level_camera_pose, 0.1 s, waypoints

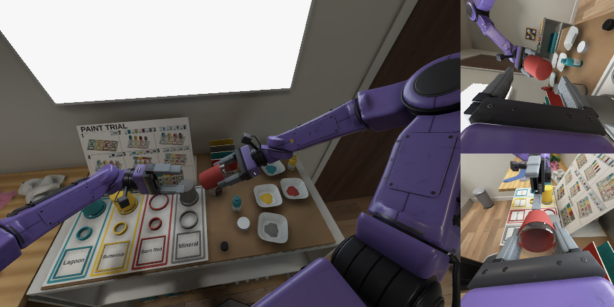R -32 462 368, -88 44 -15, -22 -10 97, 63. L -162 459 342, 100 8 4, -8 100 0, 92. Base. Camera 684, 0 70 71, 100 0 0
R492615342412544485478490597063 L459615335600508504492600500092 B500500500

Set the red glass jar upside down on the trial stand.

R490615340406532487483492598053 L462614335600501505499600500092
